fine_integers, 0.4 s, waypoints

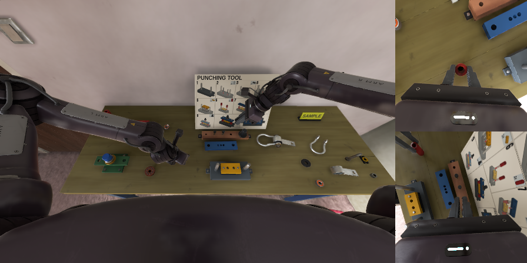R 506 -192 153, 9 41 -91, 98 -20 0, 7. L 380 75 47, 34 -20 -92, -51 -86 0, 28. Base. Head 0 57. Camera 126 -1 652, 54 0 -84, 0 -100 0
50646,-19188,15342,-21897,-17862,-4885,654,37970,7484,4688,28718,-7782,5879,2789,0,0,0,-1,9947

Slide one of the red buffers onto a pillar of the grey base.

50658,-19192,15337,-21891,-17854,-4882,827,37536,6377,7980,28500,-8325,5870,0,1,-13,4,20,9923
